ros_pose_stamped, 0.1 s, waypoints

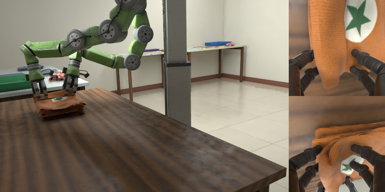R 452 -5 852, 19 40 -90, -49 83 26, 52, tips 19 -34 146, 18 34 147, -18 34 146, -18 -34 147. L 569 63 846, -19 20 -96, -49 83 27, 52, tips 18 34 147, 18 -34 147, -18 -34 146, -18 34 146. Base. Camera 24 1360 1156, 2 -97 -24, -100 -1 -5
right_pose: {position: {x: 0.4524, y: -0.0047, z: 0.8520}, orientation: {x: -0.233, y: 0.946, z: 0.174, w: 0.143}}
right_gripper: {position: 0.0515}
right_thumb: {thumb_x: 0.0185, thumb_y: -0.0339, thumb_z: 0.1462}
right_index: {index_x: 0.0184, index_y: 0.0336, index_z: 0.1465}
right_middle: {middle_x: -0.0184, middle_y: 0.0336, middle_z: 0.1463}
right_ring: {ring_x: -0.0184, ring_y: -0.0337, ring_z: 0.1466}
left_pose: {position: {x: 0.5689, y: 0.0630, z: 0.8465}, orientation: {x: 0.265, y: -0.954, z: -0.123, w: 0.064}}
left_gripper: {position: 0.0519}
left_thumb: {thumb_x: 0.0184, thumb_y: 0.0338, thumb_z: 0.1466}
left_index: {index_x: 0.0184, index_y: -0.0340, index_z: 0.1468}
left_middle: {middle_x: -0.0184, middle_y: -0.0340, middle_z: 0.1464}
left_ring: {ring_x: -0.0184, ring_y: 0.0342, ring_z: 0.1464}
base: {forward: 0.0000, left: 0.0000, turn_left: 0.000}

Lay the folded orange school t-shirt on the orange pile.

right_pose: {position: {x: 0.4542, y: -0.0064, z: 0.8528}, orientation: {x: -0.233, y: 0.946, z: 0.173, w: 0.147}}
right_gripper: {position: 0.0525}
right_thumb: {thumb_x: 0.0183, thumb_y: -0.0344, thumb_z: 0.1462}
right_index: {index_x: 0.0184, index_y: 0.0334, index_z: 0.1467}
right_middle: {middle_x: -0.0184, middle_y: 0.0336, middle_z: 0.1464}
right_ring: {ring_x: -0.0184, ring_y: -0.0338, ring_z: 0.1466}
left_pose: {position: {x: 0.5700, y: 0.0603, z: 0.8461}, orientation: {x: 0.264, y: -0.955, z: -0.120, w: 0.061}}
left_gripper: {position: 0.0497}
left_thumb: {thumb_x: 0.0183, thumb_y: 0.0333, thumb_z: 0.1466}
left_index: {index_x: 0.0184, index_y: -0.0312, index_z: 0.1468}
left_middle: {middle_x: -0.0184, middle_y: -0.0312, middle_z: 0.1465}
left_ring: {ring_x: -0.0184, ring_y: 0.0314, ring_z: 0.1464}
base: {forward: -0.0001, left: 0.0004, turn_left: 0.000}
